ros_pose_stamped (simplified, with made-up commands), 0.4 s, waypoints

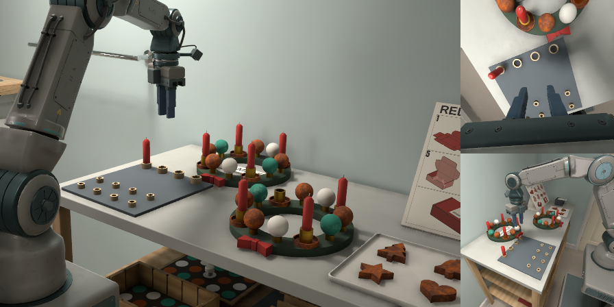R 593 138 195, 1 -1 -100, -31 -95 0, 32. Base. Camera -449 -787 491, 79 55 -28, 58 -82 3
pose: {position: {x: 0.5931, y: 0.1381, z: 0.1945}, orientation: {x: 0.987, y: -0.159, z: 0.004, w: 0.002}}
gripper: {position: 0.0322}
base: {forward: 0.0000, left: 0.0000, turn_left: 0.000}

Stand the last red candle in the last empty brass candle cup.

pose: {position: {x: 0.6370, y: 0.2525, z: 0.1168}, orientation: {x: 0.990, y: -0.140, z: 0.005, w: -0.002}}
